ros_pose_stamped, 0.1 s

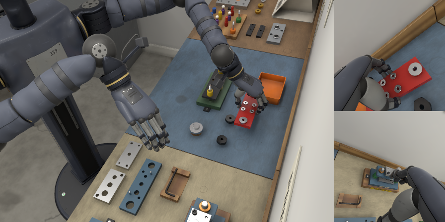R 574 38 312, 0 0 -100, 100 0 0, 96, tips 15 -12 123, 21 106 124, 4 106 125, -13 107 122, -28 104 102. L 598 441 70, 1 1 -100, -93 -38 -1, 49, tips 15 -15 125, 24 -80 125, 6 -80 125, -10 -42 56, -22 -41 51. Camera 1002 -218 915, -54 40 -74, 68 73 -10
right_pose: {position: {x: 0.5744, y: 0.0377, z: 0.3115}, orientation: {x: 0.707, y: 0.707, z: 0.000, w: 0.000}}
right_gripper: {position: 0.0960}
right_thumb: {thumb_x: 0.0149, thumb_y: -0.0120, thumb_z: 0.1231}
right_index: {index_x: 0.0211, index_y: 0.1056, index_z: 0.1242}
right_middle: {middle_x: 0.0039, middle_y: 0.1063, middle_z: 0.1253}
right_ring: {ring_x: -0.0126, ring_y: 0.1067, ring_z: 0.1216}
right_little: {little_x: -0.0282, little_y: 0.1043, little_z: 0.1022}
left_pose: {position: {x: 0.5977, y: 0.4409, z: 0.0700}, orientation: {x: -0.830, y: 0.558, z: -0.002, w: 0.005}}
left_gripper: {position: 0.0495}
left_thumb: {thumb_x: 0.0147, thumb_y: -0.0151, thumb_z: 0.1245}
left_index: {index_x: 0.0235, index_y: -0.0795, index_z: 0.1254}
left_middle: {middle_x: 0.0063, middle_y: -0.0796, middle_z: 0.1252}
left_ring: {ring_x: -0.0103, ring_y: -0.0422, ring_z: 0.0560}
left_little: {little_x: -0.0218, little_y: -0.0415, little_z: 0.0508}

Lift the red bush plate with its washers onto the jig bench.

right_pose: {position: {x: 0.5731, y: 0.0368, z: 0.3123}, orientation: {x: 0.707, y: 0.707, z: 0.000, w: 0.000}}
left_pose: {position: {x: 0.6335, y: 0.4334, z: 0.0477}, orientation: {x: -0.830, y: 0.557, z: -0.005, w: 0.009}}
left_gripper: {position: 0.0349}
left_thumb: {thumb_x: 0.0190, thumb_y: -0.0581, thumb_z: 0.1094}
left_index: {index_x: 0.0215, index_y: -0.0560, index_z: 0.1204}
left_middle: {middle_x: 0.0052, middle_y: -0.0570, middle_z: 0.1179}
left_ring: {ring_x: -0.0106, ring_y: -0.0425, ring_z: 0.0557}
left_little: {little_x: -0.0214, little_y: -0.0415, little_z: 0.0507}
